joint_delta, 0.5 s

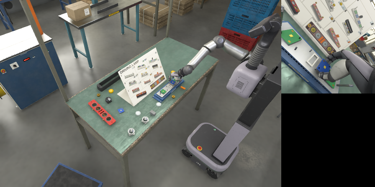R joints 111 -8 52 88 -109 -54 107, 497 155 856, 0 2 -100, 100 2 0, 34, tips 12 15 105, 20 62 106, 5 62 105, -8 36 47. Torso joints 743. Base. Camera -82 1148 1915, 47 -49 -74, -71 -70 1

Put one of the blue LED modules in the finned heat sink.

R491494492496491504510485t503526493i499488497m499488496r500500500
